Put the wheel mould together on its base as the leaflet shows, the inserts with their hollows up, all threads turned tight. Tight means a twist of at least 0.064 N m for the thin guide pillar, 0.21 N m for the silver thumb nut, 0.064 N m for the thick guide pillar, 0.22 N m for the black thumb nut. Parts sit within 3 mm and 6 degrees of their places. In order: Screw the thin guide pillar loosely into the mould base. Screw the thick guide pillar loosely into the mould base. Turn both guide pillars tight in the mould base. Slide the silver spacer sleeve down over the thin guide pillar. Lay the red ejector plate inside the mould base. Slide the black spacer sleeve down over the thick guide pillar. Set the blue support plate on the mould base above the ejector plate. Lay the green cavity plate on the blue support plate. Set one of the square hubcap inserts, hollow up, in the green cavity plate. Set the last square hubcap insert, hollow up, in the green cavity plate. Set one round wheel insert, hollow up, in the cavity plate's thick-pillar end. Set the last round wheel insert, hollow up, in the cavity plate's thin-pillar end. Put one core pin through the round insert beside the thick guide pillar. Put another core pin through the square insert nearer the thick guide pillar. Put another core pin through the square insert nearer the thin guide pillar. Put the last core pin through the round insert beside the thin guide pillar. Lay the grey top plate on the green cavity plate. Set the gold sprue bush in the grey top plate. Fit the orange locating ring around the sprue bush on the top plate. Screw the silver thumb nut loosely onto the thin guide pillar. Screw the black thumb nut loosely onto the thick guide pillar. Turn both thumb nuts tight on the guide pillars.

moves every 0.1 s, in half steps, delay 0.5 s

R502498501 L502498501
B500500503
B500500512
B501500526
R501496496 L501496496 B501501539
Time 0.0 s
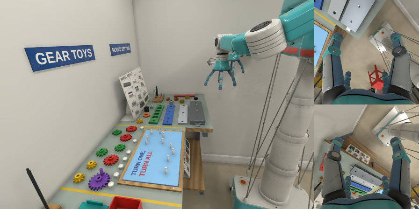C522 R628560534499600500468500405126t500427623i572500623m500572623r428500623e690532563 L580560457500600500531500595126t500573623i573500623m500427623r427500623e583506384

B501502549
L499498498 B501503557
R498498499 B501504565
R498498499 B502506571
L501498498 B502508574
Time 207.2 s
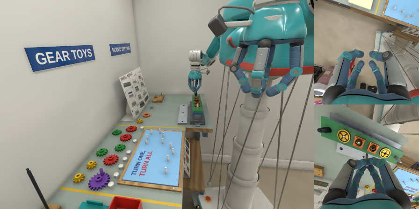C522 R555578491499600501446500416002t500494623i508500623m500510623r492500623e590538553 L545525321500600500423500564022t500518623i518500623m500483623r483500623e606471282

R500504500i485502491r515502491
Ri485502491r515502491
Ri485502491r515502491
Ri485502491r515502491
Ri485502491m500482488r515502491
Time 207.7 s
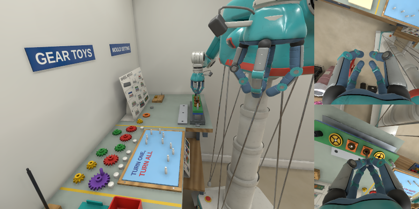C522 R556581489500600500446500416002t500494623i508500623m500510623r492500623e590539552 L545525321500600500423500564022t500518623i518500623m500483623r483500623e606471282

Ri485502491r515502491
Ri485502491r515502491
Ri485502491r515502491
Ri485502491r515502491
Ri485502491r515502491
Ri485502491r515502491
R503504503499500504500i485502491r515502491
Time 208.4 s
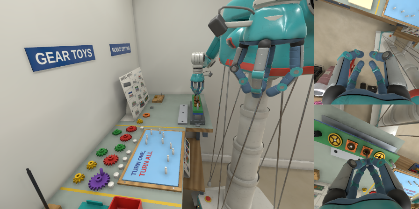C522 R556581489500600500446500416002t500494623i508500623m500510623r492500623e590539552 L545525321500600500423500564022t500518623i518500623m500483623r483500623e606471282

R507510504498500506500i485502491r515502491
R507512504i485502491r515502491
R504514501499500502500i485502491r515502491
R500518500i485502491r515502491
R500520500i485502491r515502491
R502522501i485502491r515502491
R502522501i485502491r515502491
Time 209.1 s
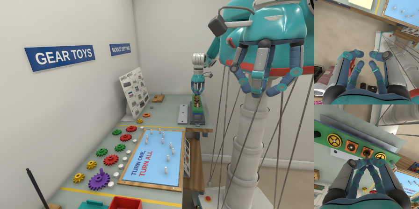C522 R557583490498600499446498416002t500494623i508500623m500510623r492500623e593539553 L545525321500600500423500564022t500518623i518500623m500483623r483500623e606471282

R500522500i485502491r515502491
R500522500i485502491r515502491
R502520501i485503491r515503491
R502516499i485503491r515503491
R500510500i485503491r515503490
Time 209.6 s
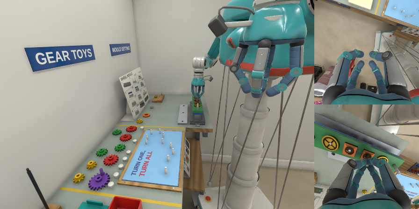C522 R557589490497600499446498416002t500494623i508500623m500509623r492500623e594539553 L545525321500600500423500564022t500518623i518500623m500483623r483500623e606471282

R500502500i485503492r515503491
Ri485503491r515503491
Ri485503491r515503491
Ri485503490r515503491
Ri485503490r515503491
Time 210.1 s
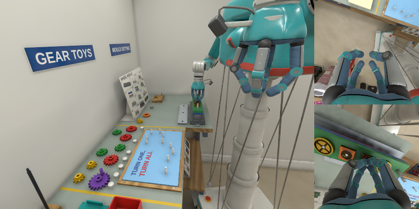C522 R557595490497600499446498416002t500494623i508500623m500510623r492500623e596540552 L545525321500600500423500564022t500518623i518500623m500483623r483500623e606471282

Ri485503491r515503491
Ri485503491r515503491
Rt500508496i487502493m500484491r513502493
Rt500503498i494501497m500493496r505501497
R502498501500502500500t500499500i501500500m500501500r499500500
Rt500498500i502500500m500502500r498500500
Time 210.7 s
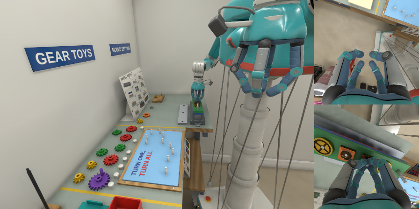C522 R557595490497600499446498416002t500494623i508500623m500510623r492500623e596540552 L545525321500600500423500564022t500518623i518500623m500483623r483500623e606471282

R500498500500498500500t500497500i503500500m500503500r497500500
R500480500t500496500i504500500m500503500r497500500
R499460504t500492500i506500500m500505500r494500500
R483460530t500494500m500503500
R463472562501498498500i503500500
R453482582
R450488588501498498500
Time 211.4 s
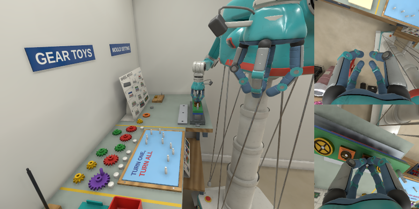C522 R557593490497600499446498416010t500490623i511500623m500513623r489500623e596540552 L545525321500600500423500564022t500518623i518500623m500483623r483500623e606471282

R449490589501496498500
R447488589501496498500
R449488589501496498500
R449488591
R449488589500498500500e497466516
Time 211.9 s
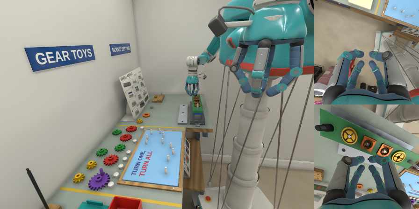C522 R547587506498600500447499415018t500484623i516500623m500516623r484500623e594528562 L545525322500600500423500564022t500518623i518500623m500483623r483500623e606471282

R447488591500496500500
R449490591
R449490589500498500500
R449488589500496500500
R449488589
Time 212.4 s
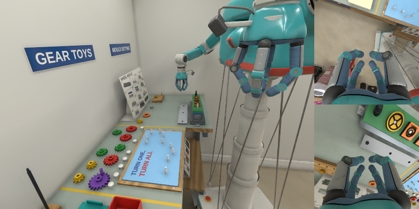C522 R533584530500600500450500414018t500484623i516500623m500516623r484500623e592515570 L545525321500600500423500564022t500518623i518500623m500483623r483500623e606471282

R447488589502496501500
R447488591
R449488589500496500500
R450488588
R452490586502498501500
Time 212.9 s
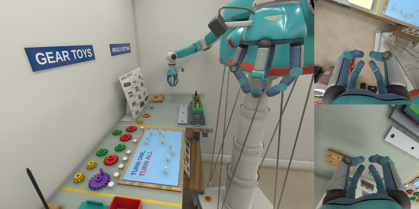C522 R520581552500600499452499412018t500484623i516500623m500516623r484500623e589510572 L545525321500600500423500564022t500518623i518500623m500483623r483500623e606471282

R453490582502496501500
R462490566
R476492547
R488496526
R497496510
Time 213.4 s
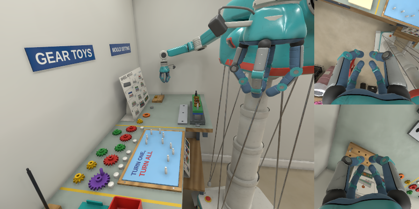C522 R505579579500600499455499411018t500484623i516500623m500516623r484500623e574509568 L545525321500600500423500564022t500518623i518500623m500483623r483500623e606471282

hold
hold
hold
R500506500e502514499 L500504500e500510500
R500520500e503532497 L502520501e500524500
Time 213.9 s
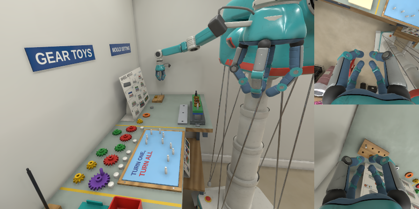C522 R498577589500600499456499410018t500484623i516500623m500516623r484500623e564509563 L545525321500600500423500564022t500518623i518500623m500483623r483500623e606471282

R502538499e503550497 L502536501e500538500
R502546501e502558494 L500546500e500546500
R500552500e498560491 L500552500e500550500
R500550500e498556493 L502550499e500550500
R500542500e501554496 L502544499e500546500
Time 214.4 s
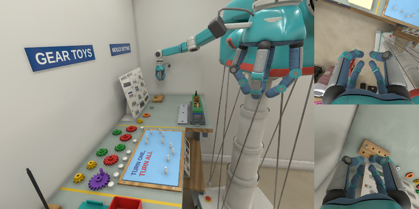C522 R498580589500600500456500410018t500484623i516500623m500516623r484500623e564512562 L545528321500600500423500564022t500518623i518500623m500483623r483500623e606474282

R502530501e504548501 L502530501e500540500
R502514501e504530499 L502514501
hold
hold
L502500501
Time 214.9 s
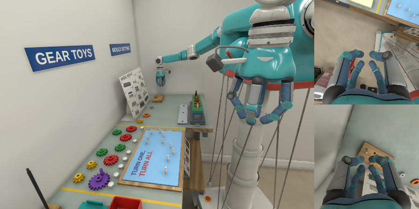C522 R498593589500600500456500410018t500484623i516500623m500516623r484500623e564527561 L545541321500600500423500564022t500518623i518500623m500483623r483500623e606486282

hold
R500500500
R502512499
R502526499501500502500
R500536500
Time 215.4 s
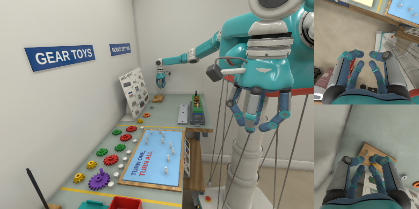C522 R498595590500600500456500410018t500484623i516500623m500516623r484500623e564531561 L545543321500600500423500564022t500518623i518500623m500483623r483500623e606489282

R500538500
R500534500
R502528499
R501516498
hold
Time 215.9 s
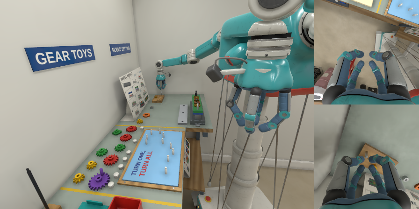C522 R498599589499600500456500410018t500484623i516500623m500516623r484500623e564532560 L545543321500600500423500564022t500518623i518500623m500483623r483500623e606489282

hold
R502498501
hold
hold
Rt500502500i498500500m500498500r502500500
